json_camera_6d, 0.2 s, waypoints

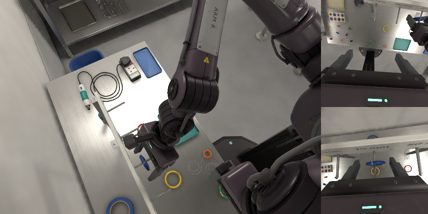R -42 154 591, -36 64 68, -49 -75 44, 76. L 136 177 389, 1 40 92, -51 -78 35, 110. Camera 1799, -1 -40 -92
{"right": {"position": [-0.042, 0.154, 0.591], "rotation": [-0.793, 0.179, -0.583, -0.494, -0.749, 0.441], "gripper": 0.076}, "left": {"position": [0.136, 0.177, 0.389], "rotation": [-0.858, 0.473, -0.201, -0.514, -0.784, 0.349], "gripper": 0.110}}

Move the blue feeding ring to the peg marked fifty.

{"right": {"position": [-0.043, 0.156, 0.592], "rotation": [-0.792, 0.179, -0.583, -0.495, -0.748, 0.442], "gripper": 0.076}, "left": {"position": [0.136, 0.177, 0.389], "rotation": [-0.858, 0.473, -0.201, -0.514, -0.784, 0.348], "gripper": 0.110}}
